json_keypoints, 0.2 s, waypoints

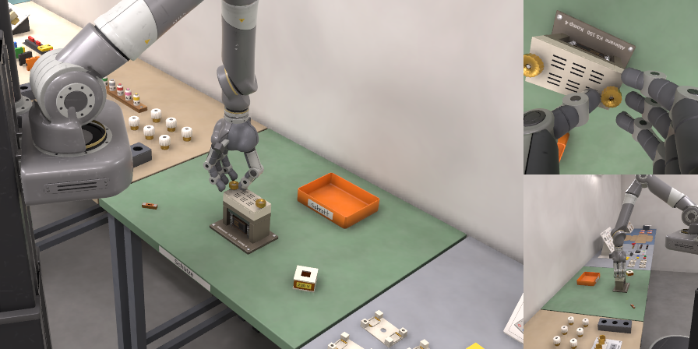R 441 253 132, 0 0 -100, -75 66 0, 29, tips 0 -25 175, 30 20 176, 0 28 178, -30 19 176. Base. Camera 62 -1297 1123, 24 82 -52, 97 -25 4
{"arm": {"points": [441.1, 253.5, 251.7, 459.4, 236.8, 131.7, 422.4, 269.7, 131.6], "thumb": [0.0, -24.8, 175.2], "index": [30.3, 20.2, 176.3], "middle": [0.0, 28.0, 178.1], "ring": [-30.3, 18.6, 176.5]}, "base": [0.0, 0.0, 0.000]}

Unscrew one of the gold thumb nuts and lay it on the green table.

{"arm": {"points": [442.4, 251.6, 253.5, 451.3, 226.8, 133.6, 432.9, 276.0, 133.5], "thumb": [0.0, -28.3, 175.2], "index": [30.3, 25.9, 177.3], "middle": [0.0, 27.0, 178.1], "ring": [-30.3, 25.9, 177.5]}}
